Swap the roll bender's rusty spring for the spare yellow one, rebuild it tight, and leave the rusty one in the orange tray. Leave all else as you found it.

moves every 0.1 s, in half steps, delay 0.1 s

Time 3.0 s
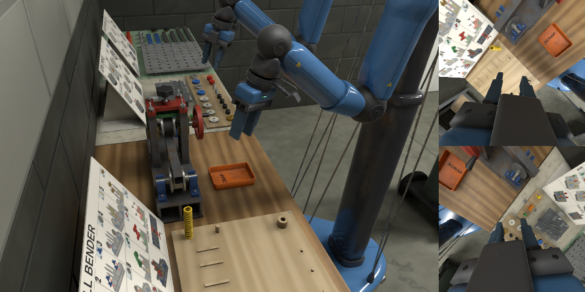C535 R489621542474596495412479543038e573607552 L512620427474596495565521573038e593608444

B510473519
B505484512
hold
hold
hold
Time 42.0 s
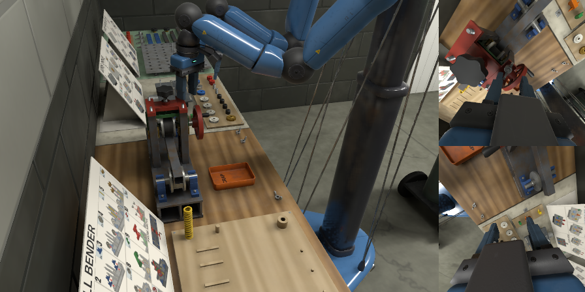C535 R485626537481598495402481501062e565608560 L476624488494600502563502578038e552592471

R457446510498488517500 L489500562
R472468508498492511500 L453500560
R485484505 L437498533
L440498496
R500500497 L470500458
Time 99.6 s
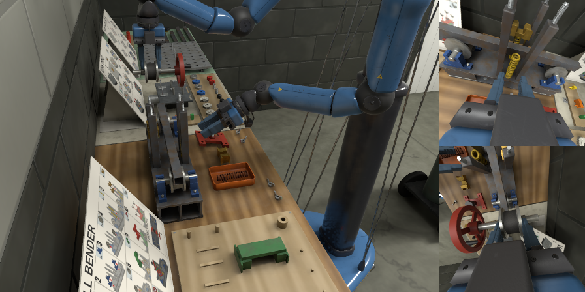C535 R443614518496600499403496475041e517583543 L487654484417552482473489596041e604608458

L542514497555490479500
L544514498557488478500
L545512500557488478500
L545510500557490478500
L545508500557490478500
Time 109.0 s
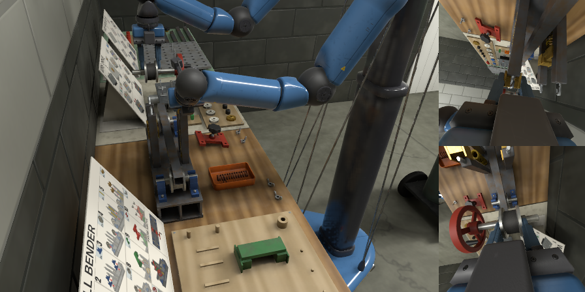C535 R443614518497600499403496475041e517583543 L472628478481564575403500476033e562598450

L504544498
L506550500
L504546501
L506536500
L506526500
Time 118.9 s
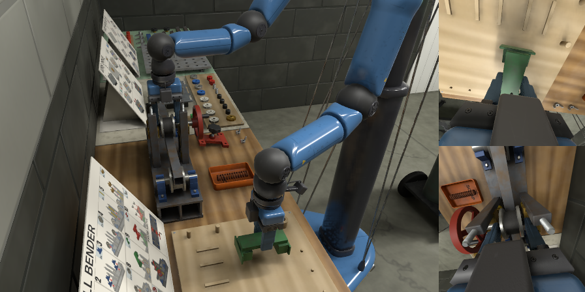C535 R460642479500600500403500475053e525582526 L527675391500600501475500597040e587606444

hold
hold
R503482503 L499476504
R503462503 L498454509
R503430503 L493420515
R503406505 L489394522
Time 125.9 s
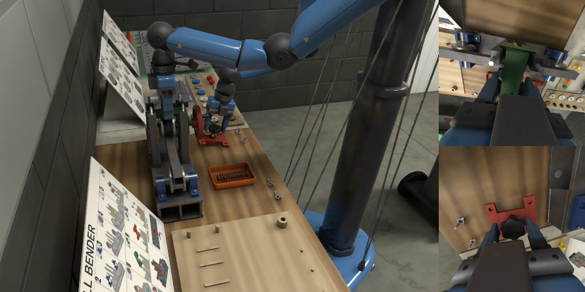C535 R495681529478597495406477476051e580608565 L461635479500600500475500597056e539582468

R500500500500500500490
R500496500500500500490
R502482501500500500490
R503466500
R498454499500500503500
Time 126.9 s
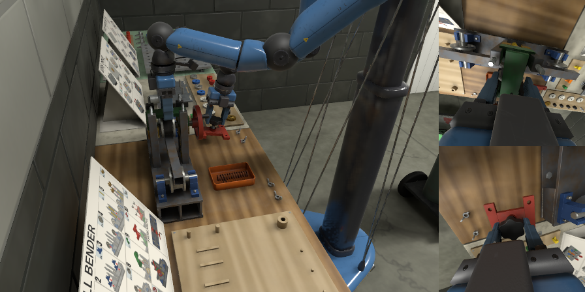C535 R495672529478597495406478475049e581608565 L460635479500600500475500597056e539582468

hold
L503498500
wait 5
R500494500 L500500500
hold
hold
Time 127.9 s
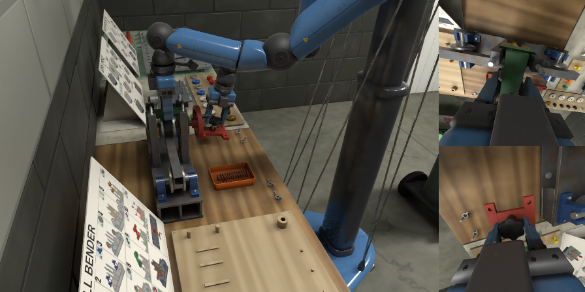C535 R495672529478597495406478475049e581608565 L460635479500600500475500597056e539582468

hold
R500480500500500500500 L501482498
R498460499501500496500 L501460498
R497428497501500490500 L503434500
R496404499502500486500 L508420494
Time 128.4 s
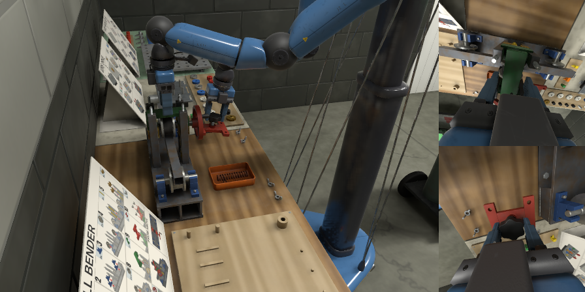C535 R495667529481598496405481475049e579608565 L460629478500600500475500597056e539582468

R493386499503500484500 L529442467502500501500
R490380496503500484500 L552476437502500504500
R479384490498500496500 L569496417499502513500
R466392484495500509500 L583508410497506521500
R447406478493500515500 L598522424496524517500
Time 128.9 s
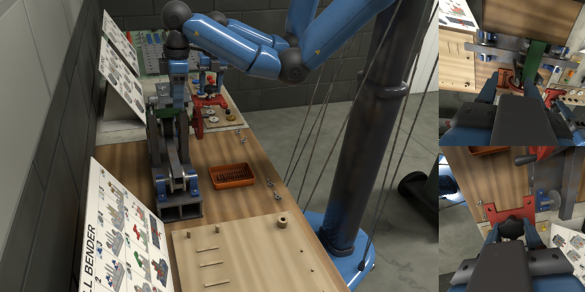C535 R490637528491600496404491475049e566608559 L472619464492600501477497597056e548590462

R427422471493500515500 L604536447493542508472
R414432468494500513500 L604548471493556499500
R408436465495500512500 L600556489491564492500
R407436464498502509500 L597558492491566489500
R411436460 L599556493492566488500
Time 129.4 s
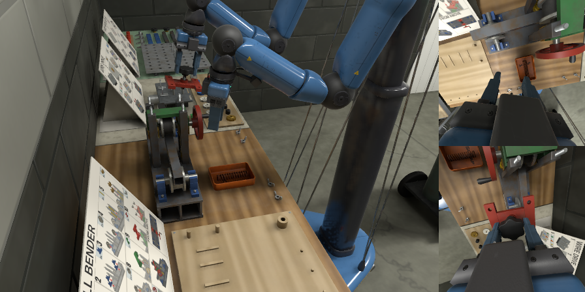C535 R471619520481598491405479476049e546602551 L497629454488599500518502598047e576605457

R432444438499500502500 L602556493496566486500
R458456414497498497500 L602558493497566485500
R495474395498498493500 L599566493498558490500
R520488388501500490500 L596578493500548497500
R531498394503500487500 L586590495500534500500
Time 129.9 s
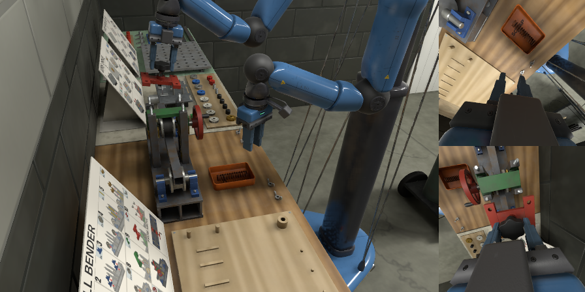C535 R456608498484598491404482476049e527590538 L526649452500600500575500567028e601608459

R527500407506500487500 L575596496500520500500
R517504435507500485500 L565596495
R506508460507500485500 L557592499
R502506483505500491500 L541570501
L524540500
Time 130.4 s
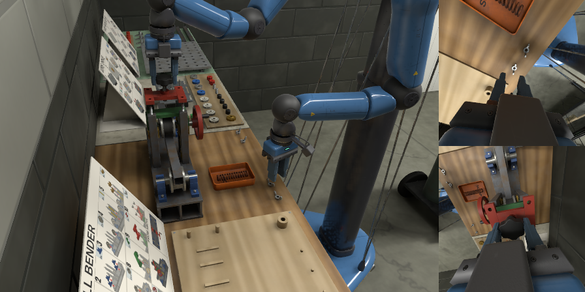C535 R460611479497600498403497476049e523580525 L545675450500600501583499556028e622606462

L513516501
L507504501
hold
hold
R500494500501500498500
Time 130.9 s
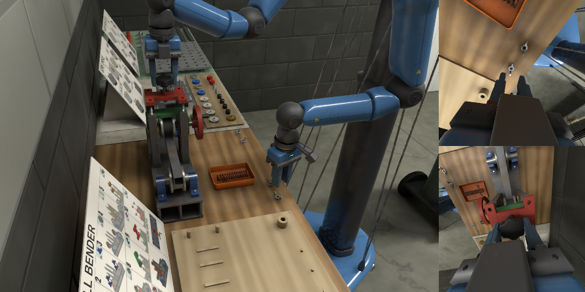C535 R460611479498600498403497476049e522579524 L547678450500600500583500556028e625606462

hold
hold
hold
hold
R504492501
R504492501
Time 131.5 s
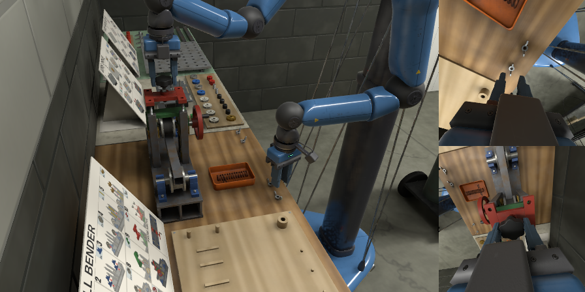C535 R460611479498600499403498476049e522579524 L547678450500600500583500556028e625606462

hold
R503494500
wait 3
R502496501
R502500501501500498500
R503504500503498497500
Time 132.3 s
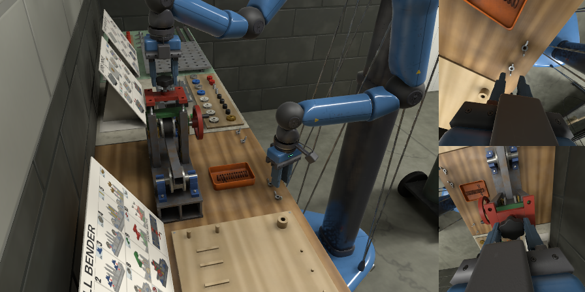C535 R460611479498600499403498476049e522579524 L547678450500600500583500556028e625606462

R501504498
R501504498
R502504501
R502500501
hold
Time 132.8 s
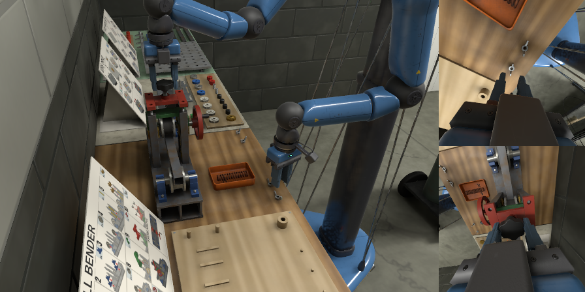C535 R460614479500600500403500475049e522579524 L547678450500600500583500556028e625606462

hold
R503504500 L502510501
R503514500 L502524501
R503516500 L500534500500502500500
R502512501500502500500 L500538500
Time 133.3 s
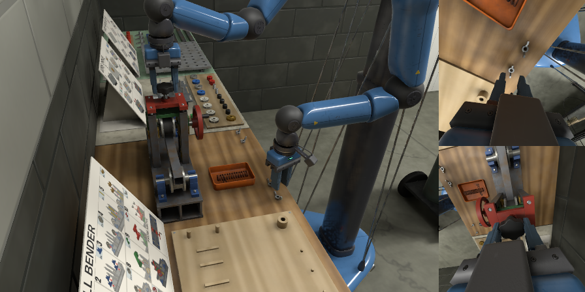C535 R460617479500600500403499475049e523579524 L547682450500600500583500556028e624606462

R502504501500508500500 L502538501
R502496501500514500500 L502538501
R503494500500518500500 L502534501
R502494501500522500500 L503526500500502500500
R502494501502516501500 L503512500
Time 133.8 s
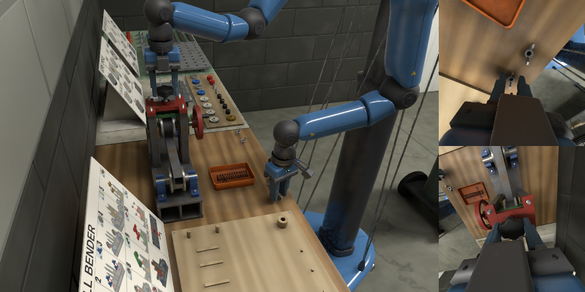C535 R460619478500600500401500484049e523580524 L546693451500600500583499555028e621606462

hold
hold
hold
R502500501500504500514 L500500500500500500472
hold
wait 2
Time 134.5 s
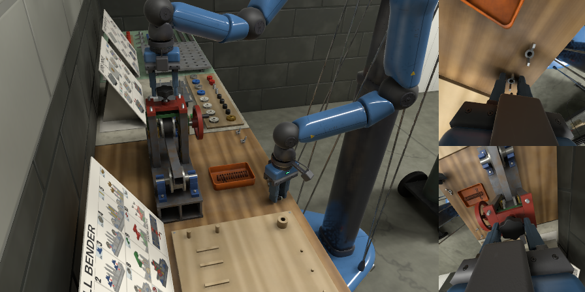C535 R460619479500600501401500488059e523579524 L547694450500600501584499555028e620607462

hold
hold
hold
hold
L502490501
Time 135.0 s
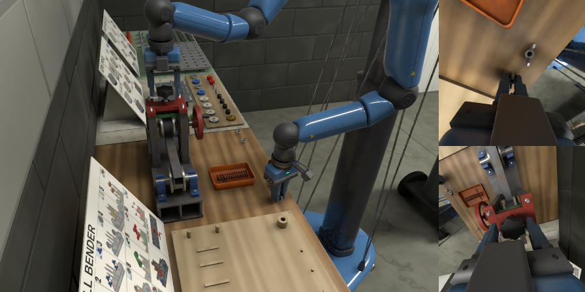C535 R460619479500600501401500489063e523579524 L547694450500600501584499555015e620607462

L500474500
L500462500
L502460501
L502470501
L500486500
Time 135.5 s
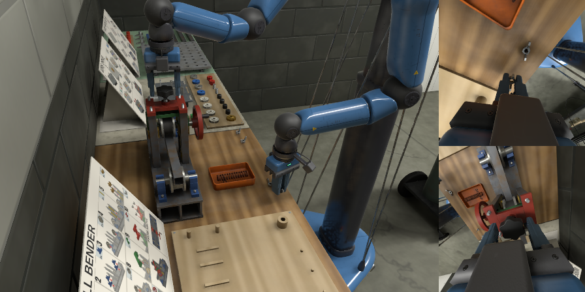C535 R460619479500600501401500489063e523579524 L547686451500600500584500555015e623606462

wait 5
R500500500
hold
hold
R500482500 L487488499500496500500
R500466506499500502500 L472474499500492500500
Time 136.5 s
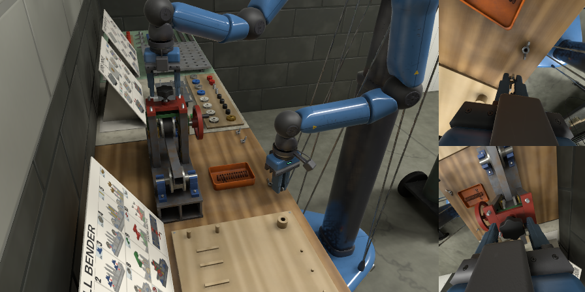C535 R460619479500600501401500489063e523579524 L547685451500600501584499555015e623606462

R507468532491500511500 L446454501500486500500
R516478567486500519500 L426438502500480500500
R527490597487500524500 L415426503500478500500
R532502615489502522500 L410422504500476500500
R544520615493508515500 L407420504500476500500
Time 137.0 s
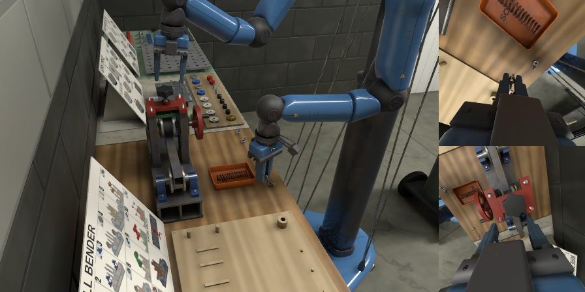C535 R463612491487599492402486490063e531591534 L530671450500600500574500567015e610608460

R557536602496518505466 L408420502500476500500
R568554583500528494500 L408422499500476500500
R577568570501534487500 L408422499500476500500
R581574562503538481500 L406422501500474500500
R582574561504538480500 L408422502500474500500
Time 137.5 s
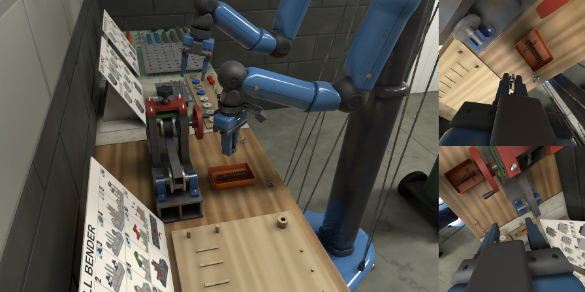C535 R480624518483598492402483510050e553605552 L504649451500600500557500582015e583606457

R582576561506538478500 L408420502502476501500
R579576558508538478500 L407420504500476503500
R576580556506532484500 L407420504500476506500
R570588550502526494500 L407426507500476506500
R564596545501518498500 L404440525502478501500
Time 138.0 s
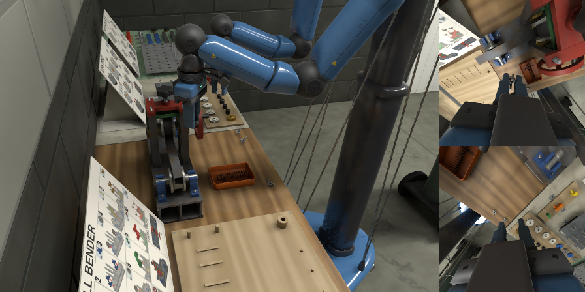C535 R502645534499600500410499544029e574608562 L478627452498600500535500594015e555595456

R558598543500510500500 L403458545501480496500
R549600538 L412478559501484496500
R542594531 L427496563500488500500
R530570523 L454512547499492502500
R519542514 L480518523
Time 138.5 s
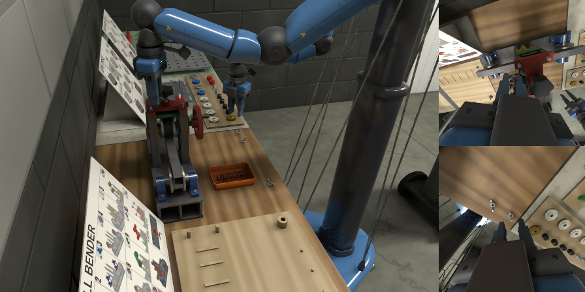C535 R517673545500600500415500552029e593607568 L454617464500600500518499598015e532575461

R512518505 L496514505
L501506498502500501500
hold
hold
R499500502
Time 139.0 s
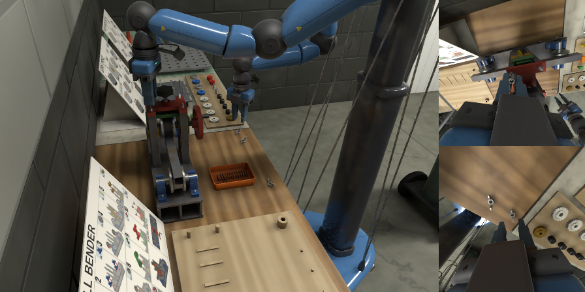C535 R520678547500600500414500552029e595606569 L451620467500600501516500599015e530573463

hold
hold
hold
L501500498
L500504500
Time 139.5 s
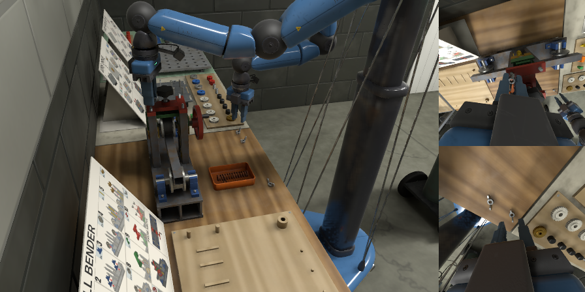C535 R520679547500600500415500552029e595606569 L451620467500600500516500599015e530573463

L500508500
L499510502
L500512500
L500510500
L500510500
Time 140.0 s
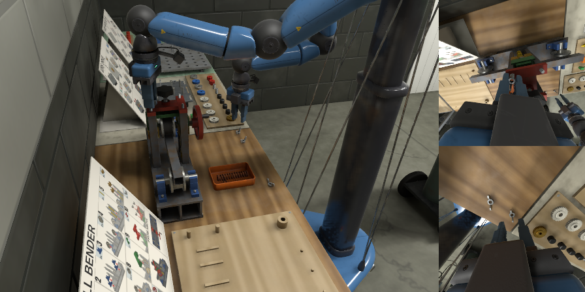C535 R520679547500600500414500552029e595606569 L451622467500600500516500599015e530573463

L500510500
L502508501
hold
hold
R500512500 L500502500500528500500
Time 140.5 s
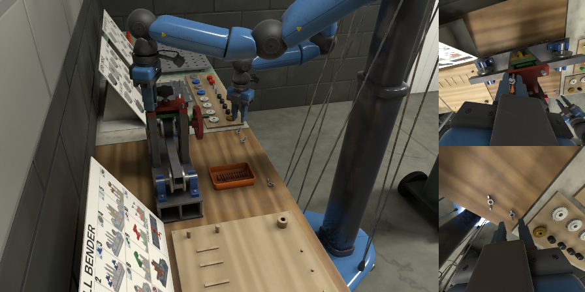C535 R520678547500600500414500552029e595606569 L451624467500600500516500599015e531573463

R500524500 L500502500500558500500
R499532502 L500502500500568500500
R499538502 L500502500500564500515
R500540500500502500500 L502502501500540500500
R500540500
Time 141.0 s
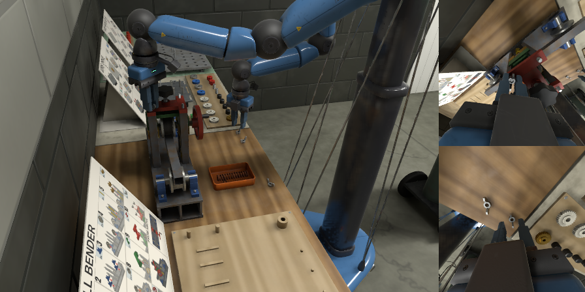C535 R520687547500600500415500552029e594607568 L451624467500600501561500579015e530573463

R502534501
R502526501
R500514500 L500500500
R500504500500500500472
R500498500
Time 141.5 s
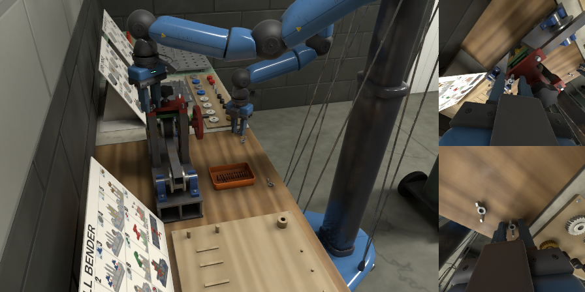C535 R520694547500600500415500553029e592607568 L451625467500600501563500578030e531573463

hold
hold
hold
hold
R500498500
R500482500
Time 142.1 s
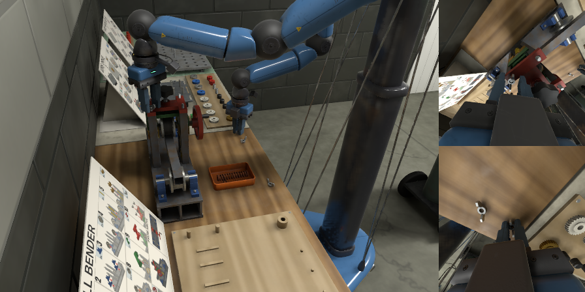C535 R520694547500600500415500553015e592607568 L451625467500600501563500578030e531573463

R500464500 L500498500502500501508
R497452500 L498496496505500507500
R490442499500498503500 L499496489509500511500
R470426498499496507500 L513496466509500508500
R451412495498494509500 L523498446
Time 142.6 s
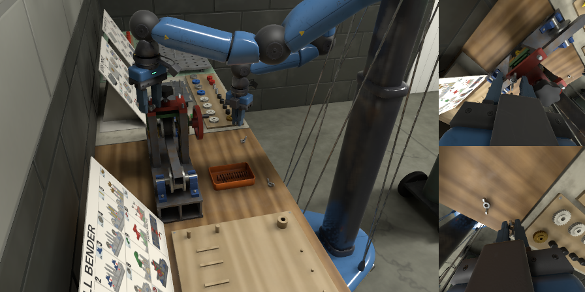C535 R518681547498600500414498552015e594607568 L451624466495600505563499578038e533575461

R441400494498492509500 L496500449500500500500
R437394496499492510500 L458502472
R436394497498492511500 L437500506
R436396497498492511500 L435500539
R435396496499492510500 L462498559
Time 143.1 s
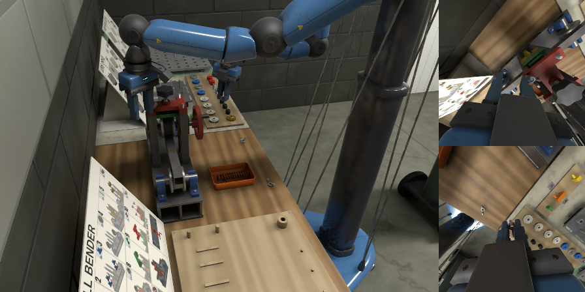C535 R502653546488599497411490545015e587608566 L444624459495600506563498577038e528570457

R436394497499492510500 L501498559
R442396497498492511500 L539498534
R449404495498494511500 L565498501
R463426497499496510500 L564500466
R476450497498496509500 L548500438
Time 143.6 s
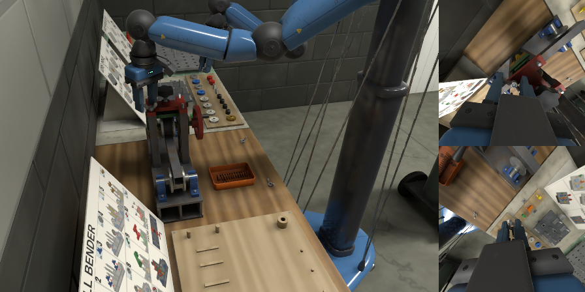C535 R485625545478597495410482540015e568608562 L449624467494600506563499577038e531574461

R486474498 L507500443
L463502463
R497500500502500501500 L439500497
R497502500 L434500533
L457498555
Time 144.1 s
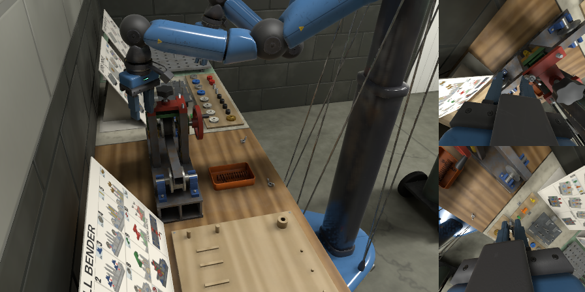C535 R483620545474596494410478538015e563607561 L445624459495600506563499577038e529571457

L494496561
L533498542
L564498505
L569498470
L551500441
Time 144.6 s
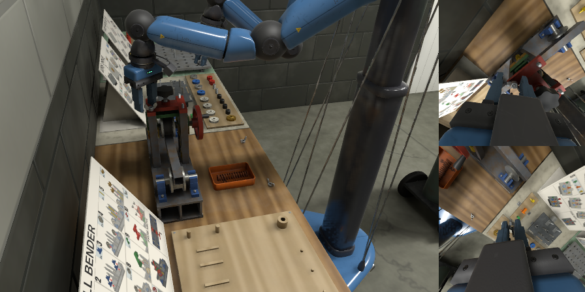C535 R482621545475597494410479538015e563607561 L449624467494600506563499577038e531573461

L513502440
L467502458
L441502494
L431500533
L454498556
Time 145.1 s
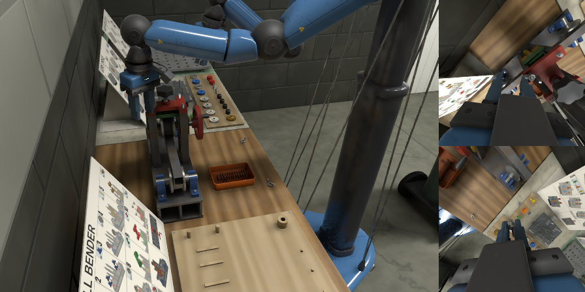C535 R483620545474596494410478538015e563607561 L445624458495600506563498577038e529571457

L494496561
L533498542
L563498507
L569500472
L553502442
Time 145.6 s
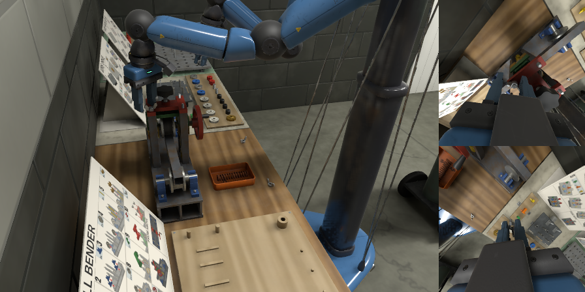C535 R482621545475597494410479538015e563607561 L449624467494600506563499577038e530573461

L513500440
L467500458
L441502491
L434500530
L453498557
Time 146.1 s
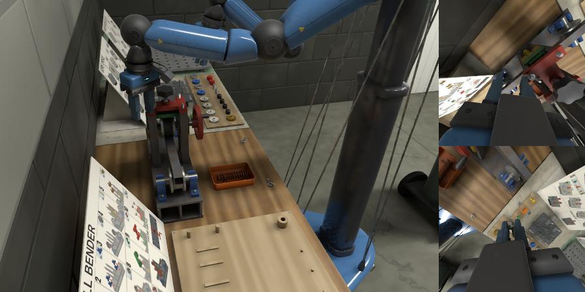C535 R483620545474596494410478538015e563607561 L445624458495600506563498577038e529571457

L490496563
L530498542
L560498504
L561500484
L537502485
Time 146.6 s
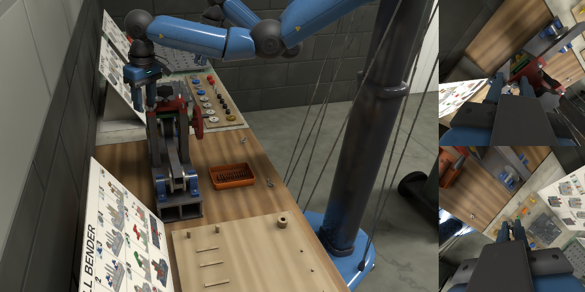C535 R482621545475597494410479538015e563607561 L448624467494600506563499578038e530572461

L512502495498500499488
L500504503497500495500
L498508509494500492500
L498506509491500492500
L499504507494500495500
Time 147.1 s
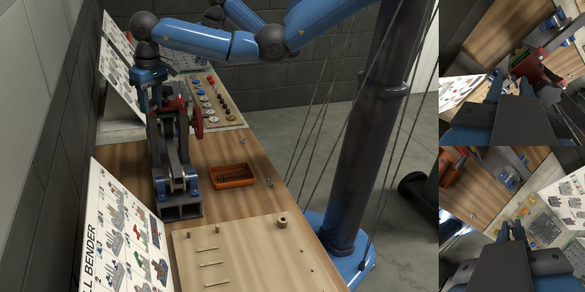C535 R482621545474597494410479538015e563607561 L451625467498600502563499578030e532575462

hold
L501498498500500500474
L501498498
hold
hold
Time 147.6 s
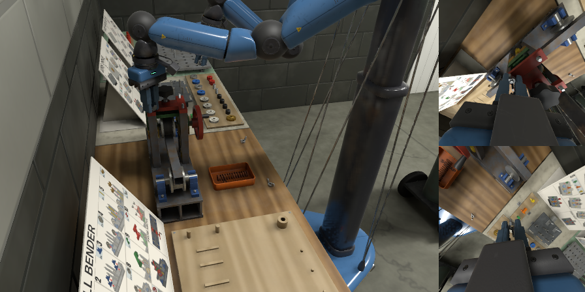C535 R482621545475597494410479538015e563607561 L451626467500600501563500578015e531573463

hold
hold
L500500500500524500500
L500500500500548500500
L500500500500554500500
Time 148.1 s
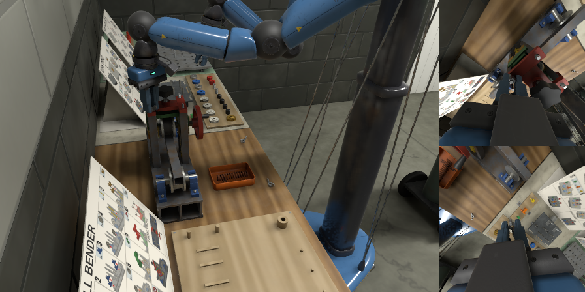C535 R482620545474596494410479538015e563607561 L451626467500600501572500569015e531573463

L500500500500556500500
L500500500500556500500
L500500500500554500500
L500500500499542502500
L500500500499530502500
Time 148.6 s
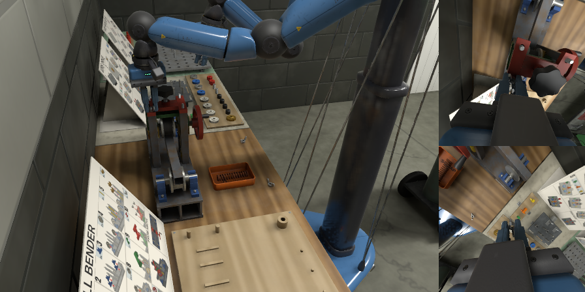C535 R482620545474596494410479538015e563607561 L451626467500600501596500528015e530573463

L502500501500524500500
L500500500500492500500
hold
hold
hold
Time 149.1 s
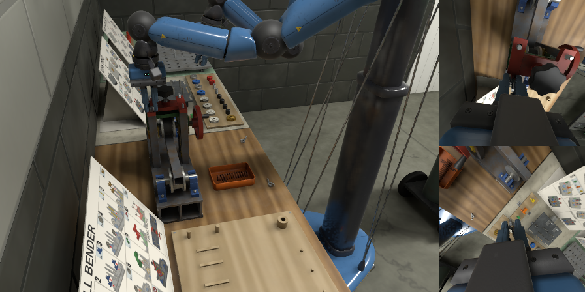C535 R482620545474596494410479538015e563607561 L451626467500600500597500525015e531573463

hold
R494498489500496500500 L500500500500498500511
R483498474501492498500
R467496456503486500500
R453494435504480498500
R446492422504476495500
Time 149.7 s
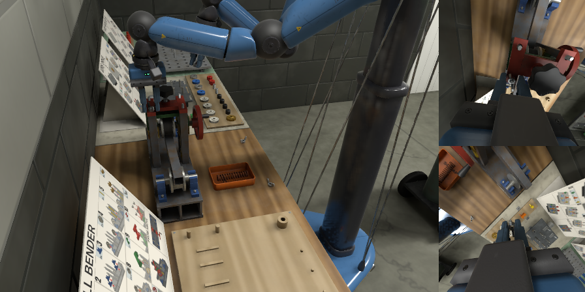C535 R477620538476597494407479530015e558606559 L451626467500600500597500526026e531573463

R442492415505474494500 L500498500
R438492412505474491500 L500484500
R438490412505474488500 L501470498
R441490412509476484500 L511462491
R445492410511476481500 L524462478
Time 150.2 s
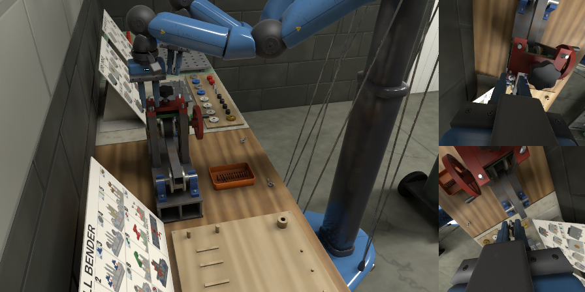C535 R462618516485599494401486508015e536597547 L451622467500600500597500526026e530573463

R452494406509478484500 L548478457500498500500
R459498401506482487500 L572498441500496500500
R469500407502488494500 L593518448499494507500
R477502422500490500500 L603530467500490516503
R487510454 L607542492501486511500
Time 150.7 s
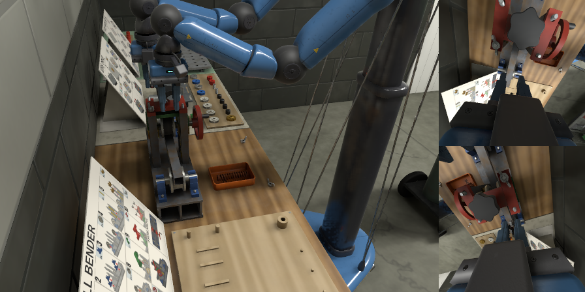C535 R448618488500600501401500488015e517577529 L469620455495600500595505530026e544587458

R494514482 L606550512500486503500
R498512499 L602554523501486496500
L599556523501484493500
L596556520501484490500
L599558517502486489500
